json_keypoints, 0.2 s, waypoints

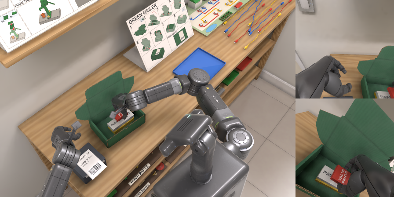R 523 -22 915, 0 -1 -100, 100 0 0, 25, tips 15 19 124, 15 74 126, 7 45 63, -10 43 56, -22 42 51. L 518 207 1003, 24 -60 -76, -93 -38 0, 18, tips 15 -24 124, 15 -70 125, 6 -43 74, -10 -40 66, -21 -39 60. Base. Camera -100 368 2018, 44 -39 -81, -64 -76 2
{"right": {"points": [523.3, -21.2, 1034.8, 500.6, -22.0, 914.8, 546.0, -22.1, 914.8], "thumb": [15.0, 19.0, 124.4], "index": [15.2, 73.6, 125.6], "middle": [6.6, 45.3, 62.6], "ring": [-10.1, 43.0, 55.7], "little": [-21.8, 41.7, 51.3]}, "left": {"points": [488.9, 278.7, 1094.5, 500.7, 199.9, 1002.7, 535.8, 214.3, 1002.8], "thumb": [14.7, -23.7, 124.1], "index": [15.2, -69.8, 125.2], "middle": [6.2, -43.3, 73.9], "ring": [-9.9, -40.3, 65.9], "little": [-21.4, -39.1, 59.6]}, "base": [0.0, 0.0, 0.000]}

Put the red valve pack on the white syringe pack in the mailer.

{"right": {"points": [523.7, -22.0, 1010.7, 508.7, -22.9, 890.7, 538.7, -23.0, 890.7], "thumb": [15.9, 30.8, 122.4], "index": [16.5, 61.1, 123.5], "middle": [6.6, 44.6, 62.4], "ring": [-10.3, 43.3, 55.5], "little": [-21.4, 41.7, 51.3]}, "left": {"points": [489.1, 278.8, 1094.3, 501.0, 200.2, 1002.5, 536.0, 214.5, 1002.5], "thumb": [15.1, -22.8, 123.7], "index": [14.8, -70.2, 125.4], "middle": [6.8, -43.3, 74.1], "ring": [-9.9, -39.5, 65.9], "little": [-21.4, -38.9, 59.3]}, "base": [0.4, -0.2, 0.001]}
